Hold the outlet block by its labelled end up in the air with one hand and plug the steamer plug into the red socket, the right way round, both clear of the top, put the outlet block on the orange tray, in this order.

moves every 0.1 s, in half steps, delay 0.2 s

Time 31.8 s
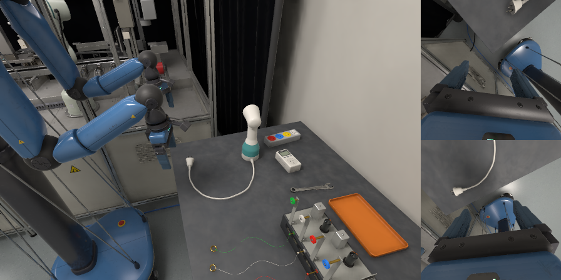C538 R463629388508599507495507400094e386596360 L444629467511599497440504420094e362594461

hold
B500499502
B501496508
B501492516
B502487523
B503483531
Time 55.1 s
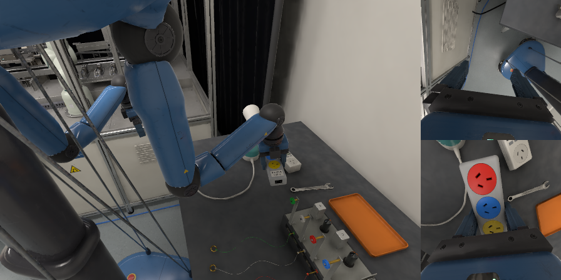C538 R555648393517598509599483497058e480613348 L417646456509599507536504407094e379611384

R491498574503492501500 B484503477
R490498573500492500500 B483503477
R491498574500490500500 B483504477
R491496574502490499500 B483504476
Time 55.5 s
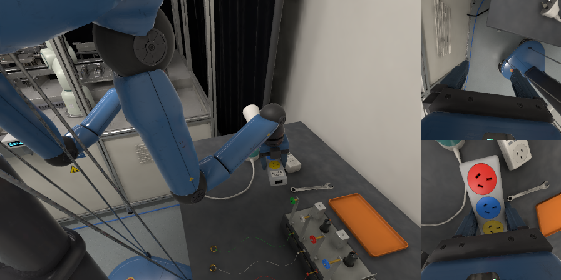C538 R555648393517598509599484497058e484613342 L423646449509599507529504404094e379611379

R491496574502490499500 B484503476
R491498574500490500500 B484503477
R493498573500492500500 B484503478
R493498573500492500500 B483503477
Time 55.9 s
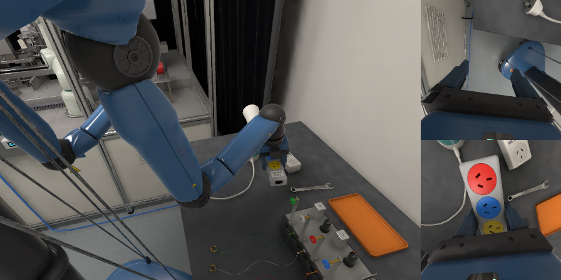C538 R555648392517598509599483497058e487611337 L428646441510599506522504403094e380611375

R492496572503490501500 B483503477
R491496570503490501500 B484504477
R491496570500492500500 B485503478
R490498568500492500500 B485503479
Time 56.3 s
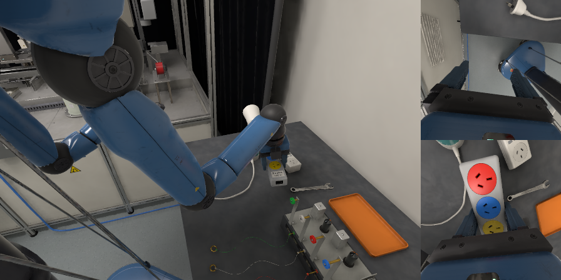C538 R556648392516598509599484497058e489608334 L433646434510599505515504401094e380611371

R492498567500492500500 B485503479
R493498566502492499500 B485503479
R494496564502492499500 B486503480
R493496560500492500500 B486503481
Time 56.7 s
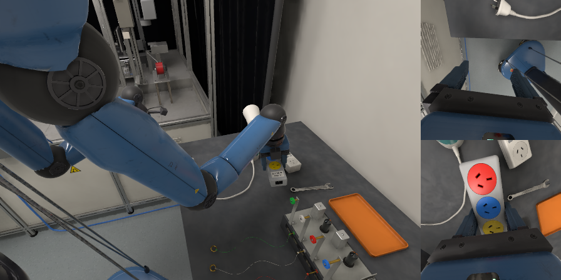C538 R556648392517598509599484497058e490605331 L437646426510599505509504400094e379611367

R492496558500492500500 B487502482
R493498557502492499500 B487502482
R494498555502494499500 B488503483
R493498553500494500500 B488502484
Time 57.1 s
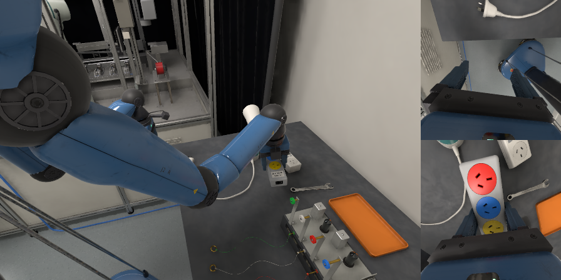C538 R556648392517598509599484497058e491600329 L439646419511599504503504400094e379611364

R494496550500494500500 B489502484
R494496546500494500500 B490502485
R495498543500494500500 B490502486
R495498543500494500500 B490502487
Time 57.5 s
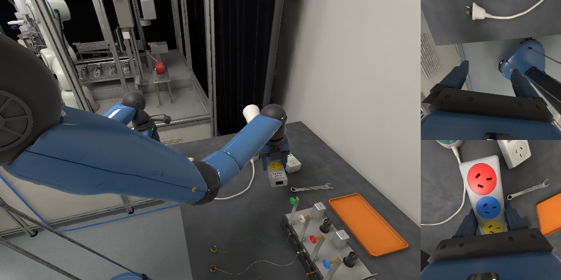C538 R556648391517598509599484496058e491595328 L442646413511599504498504400094e379611361

R497496538502496499500 B491502488
R497496533502496499500 B493501489
R496498531500496500500 B493501490
R497498529500496500500 B494501491
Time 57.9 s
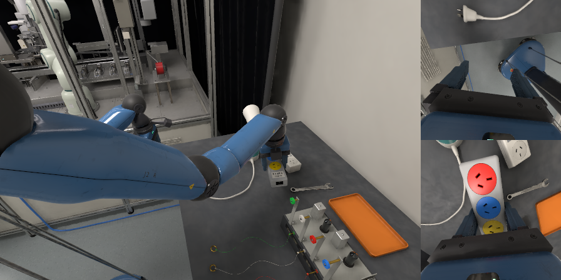C538 R556648391517598509599483496058e491590327 L443646408511599503494504400094e378611358

R497498524 B494501492
R498496521500498500500 B495501493
R497498517500498500500 B496501495
R498496514500498500500 B497501496
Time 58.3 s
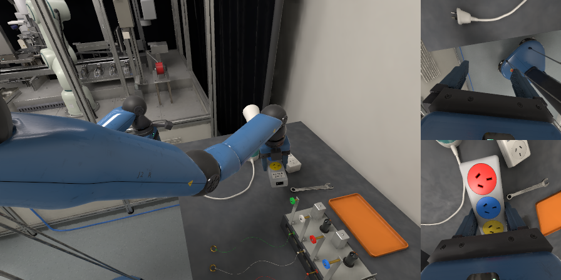C538 R556648391517598509599484496058e492586327 L444646405511599503491504400094e378611357

R498498510500498500500 B497500496
R501498506
R499498503
hold
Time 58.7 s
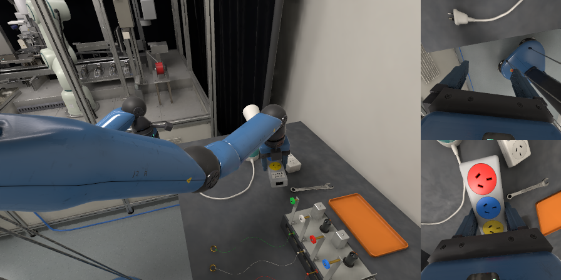C538 R556648391517598509599483496058e492583327 L445646403511599503490504401094e377611356

hold
R500498500
hold
hold
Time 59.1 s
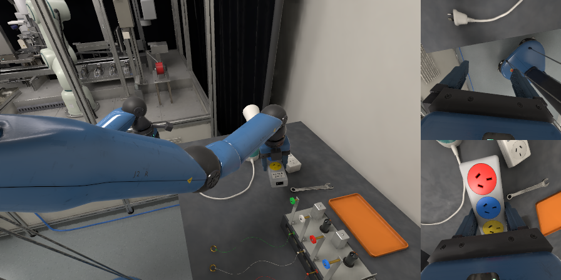C538 R556648391517598509599484496058e492583327 L445646403511599503490504401094e377611356

R492506488501506502500 L508506507505510502500
R481518476500512504500 L518514518511522503492
R472528463501518506500 L525520527515536508500
R465534453503522510500 L533524533520546512487
